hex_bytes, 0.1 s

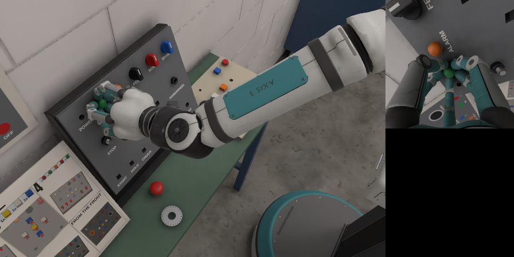R -176 536 421, -75 37 55, -53 15 -83, 22, tips 0 -19 145, 18 -6 146, 11 15 146, -11 15 146, -18 -6 146. Base. Camera 831, 3 83 56, 100 -4 0

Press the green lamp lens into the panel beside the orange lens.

8007FD7867F681880ED4B8008008008008008008098137FD7EF8187FB7DF7FD7FF800800800
